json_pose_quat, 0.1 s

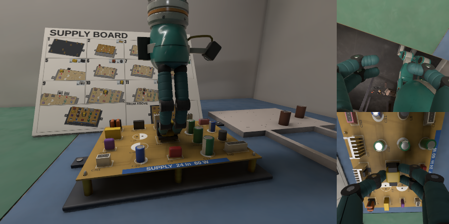R 434 -67 64, 0 0 -100, -100 -1 0, 19, tips 0 -18 145, 12 17 147, -12 18 146. L 272 326 202, 0 1 -100, 28 -96 -1, 43, tips 0 31 130, 12 -29 130, -12 -29 131. Base. Head -11 15. Camera 186 -18 150, 95 -19 -26, -19 -98 0
{"right": {"position": [0.434, -0.067, 0.064], "rotation": [0.001, -0.710, 0.704, -0.001], "gripper": 0.019, "thumb": [0.000, -0.018, 0.145], "index": [0.012, 0.017, 0.147], "middle": [-0.012, 0.018, 0.146]}, "left": {"position": [0.272, 0.326, 0.202], "rotation": [0.003, -0.990, -0.139, 0.000], "gripper": 0.043, "thumb": [0.000, 0.031, 0.130], "index": [0.012, -0.029, 0.130], "middle": [-0.012, -0.029, 0.131]}, "base": [0.000, 0.000, 0.000], "head": [-0.196, 0.264]}

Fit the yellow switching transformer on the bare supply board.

{"right": {"position": [0.434, -0.067, 0.060], "gripper": 0.004, "thumb": [0.000, -0.003, 0.139], "index": [0.012, 0.006, 0.142], "middle": [-0.012, 0.008, 0.142]}, "head": [-0.199, 0.265]}
